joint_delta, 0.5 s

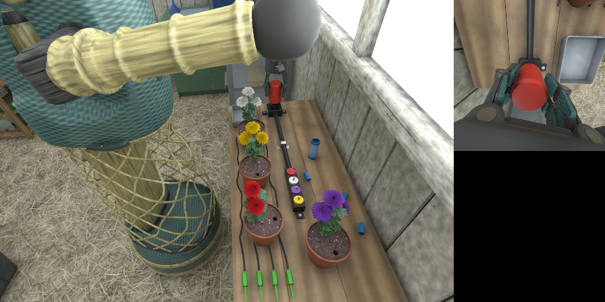R joints 101 2 71 106 96 69 -169, 539 243 115, 0 1 -100, -100 2 0, 50. Torso joints 692. Camera 610 -649 657, -23 67 -70, 97 24 -9

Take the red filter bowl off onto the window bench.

R570528538504585530784490
